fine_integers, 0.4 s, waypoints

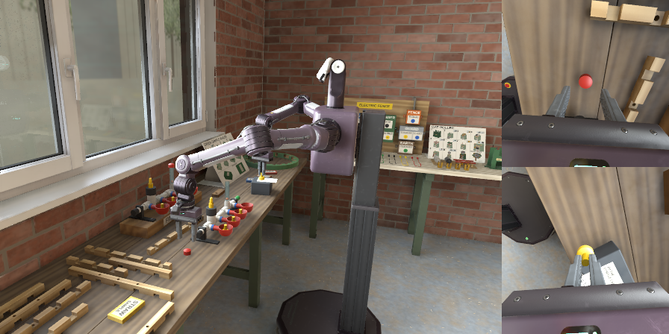R 435 -222 150, 0 0 -100, 96 -28 0, 11. L 535 471 72, 0 0 -100, 100 -2 0, 50. Base. Camera -55 1563 692, 29 -92 -27, -95 -30 2
43526,-22166,14995,25072,18842,-13,1122,53529,47073,7228,-22437,-21965,-1,4964,0,0,0

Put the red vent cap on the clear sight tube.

43540,-22262,14913,25084,18845,-3,0,53640,46940,1844,-22433,-21960,32,4964,3,-18,0
